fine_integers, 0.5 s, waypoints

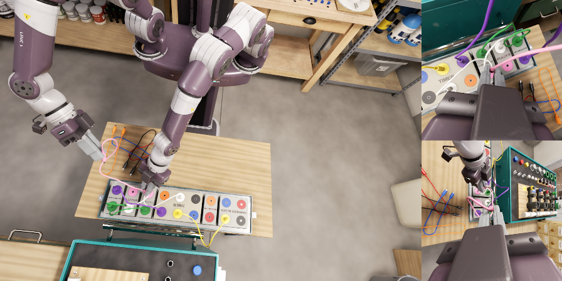R 513 -245 285, 43 53 -73, 81 13 57, 11. L 567 -130 105, 49 -31 -81, -53 -85 0, 11. Base. Camera 706 28 873, -42 6 -90, -8 99 11
51285,-24464,28471,16995,23299,11338,1126,56681,-12987,10456,27289,-7845,8784,1144,0,0,0

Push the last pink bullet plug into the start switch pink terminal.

51571,-24818,27635,17837,22887,11110,5,56657,-12934,9176,27283,-7855,8819,0,2,-2,1
